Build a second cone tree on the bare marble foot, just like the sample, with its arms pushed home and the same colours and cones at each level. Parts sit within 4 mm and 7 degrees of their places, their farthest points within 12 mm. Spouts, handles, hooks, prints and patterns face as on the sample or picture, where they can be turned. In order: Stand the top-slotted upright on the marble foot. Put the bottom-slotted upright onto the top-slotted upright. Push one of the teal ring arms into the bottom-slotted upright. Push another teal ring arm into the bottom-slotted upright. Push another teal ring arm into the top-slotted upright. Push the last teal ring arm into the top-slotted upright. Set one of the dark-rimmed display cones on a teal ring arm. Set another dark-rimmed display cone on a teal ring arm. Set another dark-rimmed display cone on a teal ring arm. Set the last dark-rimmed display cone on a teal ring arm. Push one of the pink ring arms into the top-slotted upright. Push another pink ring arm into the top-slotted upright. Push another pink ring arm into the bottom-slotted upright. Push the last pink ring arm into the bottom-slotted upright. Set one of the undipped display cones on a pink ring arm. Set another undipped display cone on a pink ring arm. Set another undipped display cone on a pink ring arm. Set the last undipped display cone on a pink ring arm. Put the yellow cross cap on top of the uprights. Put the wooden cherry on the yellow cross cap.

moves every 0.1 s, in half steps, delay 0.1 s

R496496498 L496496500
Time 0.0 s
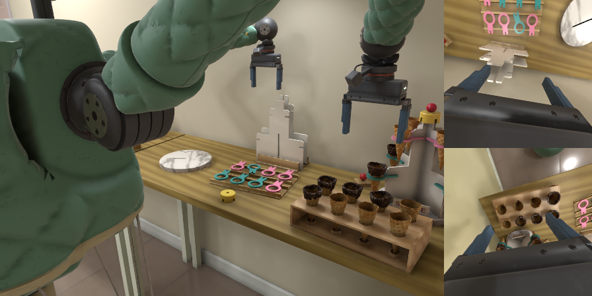C519 R582561436500600500427500568110e539449330 L541556586500600500427500568110e417523605

R496492498 L496492500
R496482500e515490515 L496482498e514490495
R496468500e518474516 L496468498e514476495
R496454500e517462514 L496454500e514462495
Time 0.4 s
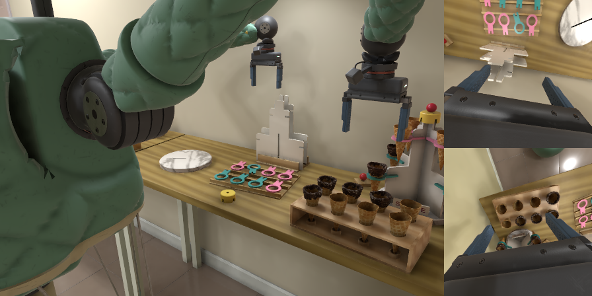C519 R582559436500600500427500568110e538448330 L541554586500600500427500568110e417522605

R496446498e513462511 L496448500e514458495
R498442498e513462511 L496444500e516458494
R498446498e515462513 L496448498e516460494
R496452500e517460514 L498454500e514460495
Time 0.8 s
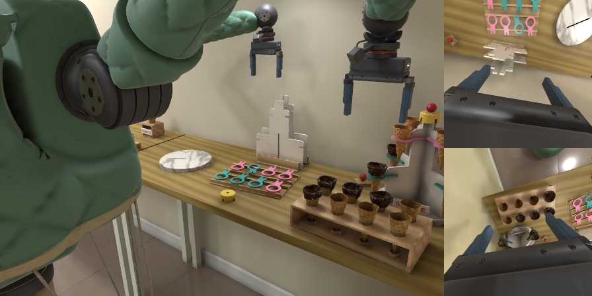C519 R582548436500600500427500568110e538439329 L540543586500600500427500568110e417512605

R496454500e515460515 L498454500e514460495
R496456500e515462515 L496454500e514462495
R496454500e515464515 L496456498e514464495
R496456498e517466514 L496458498e514466495
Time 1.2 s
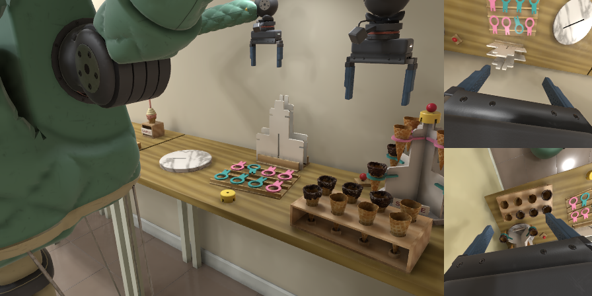C519 R582539436500600500427500568110e538429329 L541534586500600500427500568110e417502605

R496456498e517464514 L496456500e514464495
R496456498e517464514 L496456500e514464495
R496462500e520464516 L496462500e514466495
R496474500e522472518 L496474498e514476495
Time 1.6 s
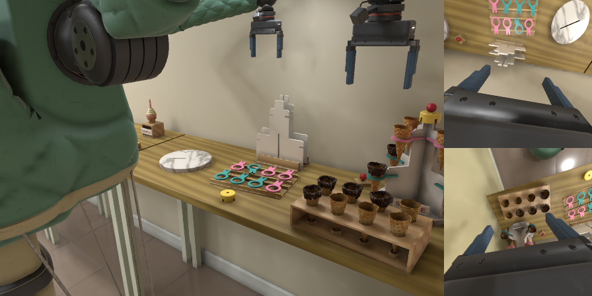C519 R582531436500600500427500568110e538420329 L541526586500600500427500568110e417494605

hold
hold
R498496498
hold
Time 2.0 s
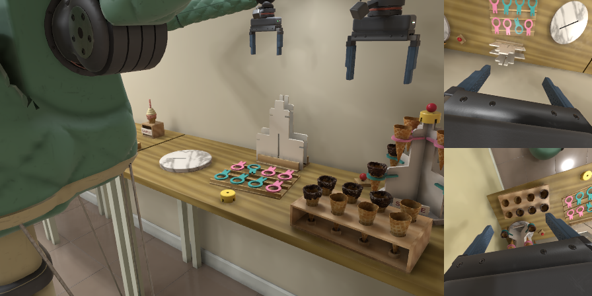C519 R582529436500600500427500568110e539416330 L541524586500600500427500568110e417490605

hold
B500502500
B499509498
B497521495
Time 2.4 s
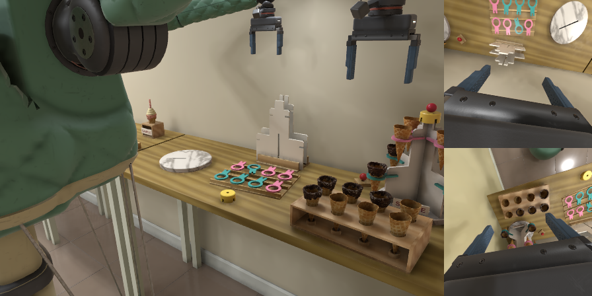C519 R582529436500600500427500568110e538416330 L540524586500600500427500568110e416490606

B495534492
B493545490
B493554487
B493560485
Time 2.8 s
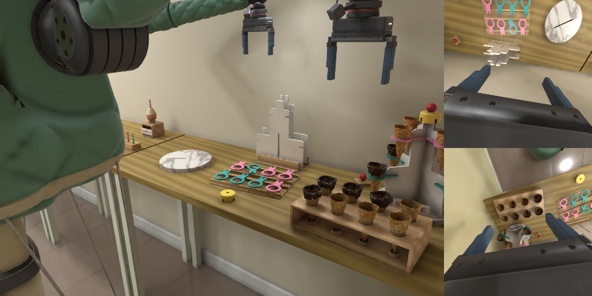C519 R569529440499600500429500570110e525415335 L531524592500600500429500570110e407490613

B493561485
B492559487
L508500495 B492552489
B493545491
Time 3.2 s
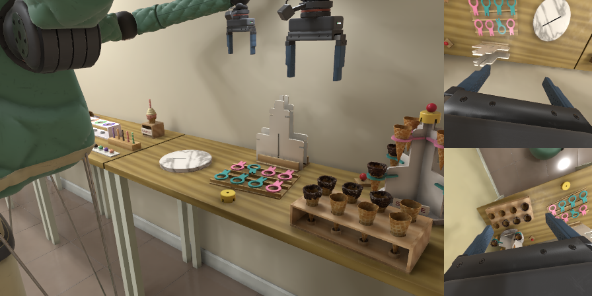C519 R548528449500600500432500573110e502416344 L517524602500600500432500573110e397490627

B495533493
B496521496
hold
hold
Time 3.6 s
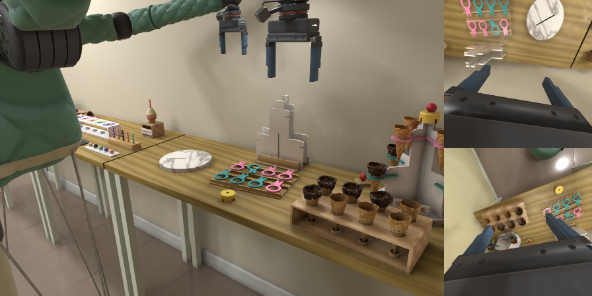C519 R538528453500600500433500574110e487417350 L510524607500600500433500574110e390490635

hold
hold
hold
hold
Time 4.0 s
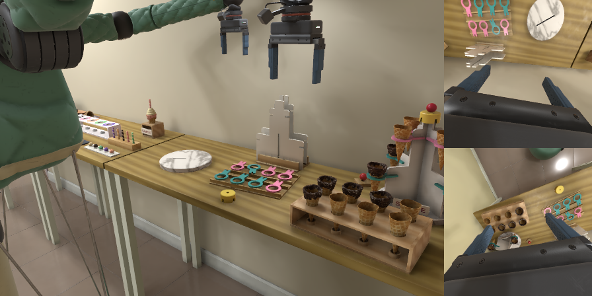C519 R540529452499600500433499574110e487417350 L512524605499600500433499574110e389490635

hold
hold
hold
hold
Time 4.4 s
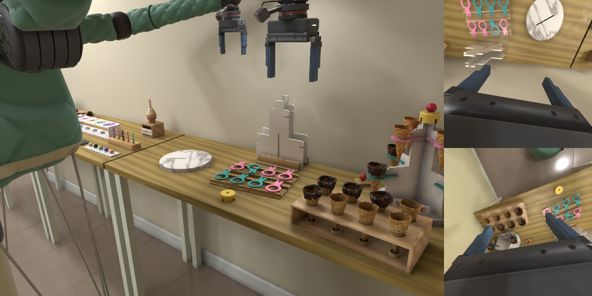C519 R538528453500600500433500574110e487416350 L510524606500600500433500574110e388490635

L508504495500492500460
L515510493500480500460
L533522485500462500460
L550534477500444498460
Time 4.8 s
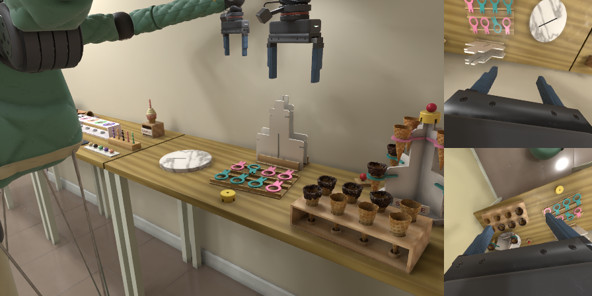C519 R539529452500600500433500574110e487417350 L514526605500600500426500567072e390491634

R494496501 L566546472500430498460
L577552467500420500478
L579554464500418500500
L581554462502416498500
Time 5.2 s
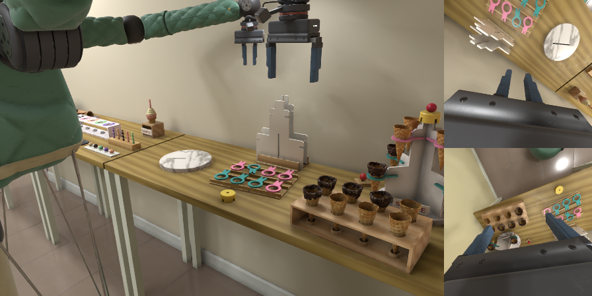C519 R539529452500600500433500574110e487416350 L529536599499600500402499521027e403495627

L579554464502414498500
L579552464502414498500
L575552467500418498500
L569548469500424498500
